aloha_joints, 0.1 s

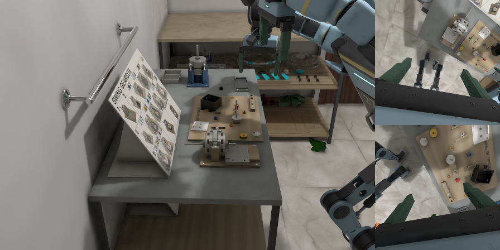R joints 144 64 -84 123 -70 104 1, 409 -294 201, 0 0 -100, 87 -50 0, 110. L joints 159 1 -81 56 116 -115 64, 500 -3 390, 0 0 -100, 0 -100 0, 110. Torso joints 289. Base. Camera 911 862 721, -18 -84 -51, -97 22 -3
[2.769, 0.019, -1.416, 0.982, 2.018, -2.013, 1.114, 1.00, 2.506, 1.124, -1.470, 2.142, -1.226, 1.824, 0.024, 1.00, 0.289, 0.000, 0.000, 0.000]

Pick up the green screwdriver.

[2.769, 0.020, -1.416, 0.983, 2.019, -2.014, 1.114, 1.00, 2.506, 1.123, -1.470, 2.142, -1.225, 1.824, 0.024, 1.00, 0.289, 0.052, -0.013, 0.008]
